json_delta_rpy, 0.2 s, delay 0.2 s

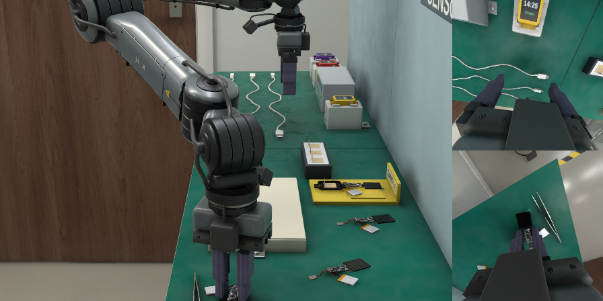R 343 -612 16, 0 0 -100, -96 27 0, 21. L 451 104 109, 0 0 -100, 0 -100 0, 94. Base. Camera 366 -1435 521, -3 94 -35, 100 3 -1

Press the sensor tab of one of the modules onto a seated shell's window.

{"right": {"grip": 0.07}}
